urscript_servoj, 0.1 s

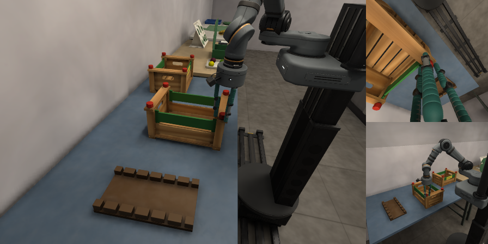R joints 8 -73 43 106 -12 37 149, 376 310 960, 2 -2 -100, -100 2 -2, 40. Torso joints 874. Base. Camera 396 977 1361, 17 -81 -56, -97 -23 3
servoj([0.1375, -1.2755, 0.7524, 1.8501, -0.2094, 0.6397, 2.6082])
rq_move(175)
set_torso([0.874])
set_base([0.000, 0.000, 0.0000])

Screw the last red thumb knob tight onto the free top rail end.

servoj([0.1325, -1.2725, 0.7326, 1.8519, -0.2142, 0.6602, 2.5950])
rq_move(95)
set_base([0.000, 0.000, 0.0001])
